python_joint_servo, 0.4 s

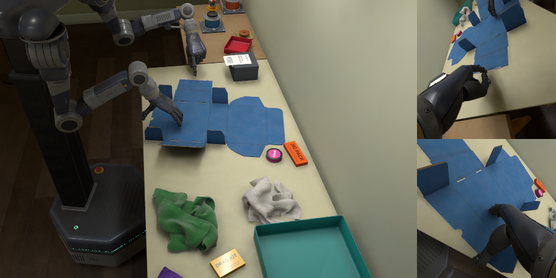R joints 77 -10 -100 113 -12 -92 2, 356 -52 34, -23 -7 -97, 93 28 -25, 96, tips 15 -21 118, 21 114 119, 4 115 120, -13 116 116, -28 113 96. L joints 72 34 -54 80 64 -94 -77, 432 342 24, 0 -1 -100, -45 90 0, 0, tips 33 -78 95, 29 -110 121, 6 -40 64, -10 -38 59, -22 -37 54. Torso joints 616. Base. Camera 652 -1177 1034, -7 72 -69, 99 10 0
right.servo_j([1.350, -0.182, -1.753, 1.974, -0.213, -1.600, 0.029])
right.gripper.move(0.096)
right.move_thumb(0.015, -0.021, 0.118)
right.move_index(0.021, 0.114, 0.119)
right.move_middle(0.004, 0.115, 0.120)
right.move_ring(-0.013, 0.116, 0.116)
right.move_little(-0.028, 0.113, 0.096)
left.servo_j([1.256, 0.596, -0.934, 1.389, 1.120, -1.634, -1.350])
left.gripper.move(0.000)
left.move_thumb(0.033, -0.078, 0.095)
left.move_index(0.029, -0.110, 0.121)
left.move_middle(0.006, -0.040, 0.064)
left.move_ring(-0.010, -0.038, 0.059)
left.move_little(-0.022, -0.037, 0.054)
torso.move(0.616)
base.move(0.000, 0.000, 0.000)

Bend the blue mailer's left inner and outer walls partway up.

right.servo_j([1.135, -0.022, -1.655, 1.941, -0.110, -1.552, 0.214])
right.move_thumb(0.016, -0.022, 0.118)
right.move_middle(0.004, 0.116, 0.120)
left.servo_j([1.241, 0.576, -0.950, 1.344, 1.103, -1.584, -1.380])
left.move_index(0.028, -0.110, 0.121)
left.move_ring(-0.010, -0.037, 0.058)
left.move_little(-0.022, -0.038, 0.054)
torso.move(0.614)
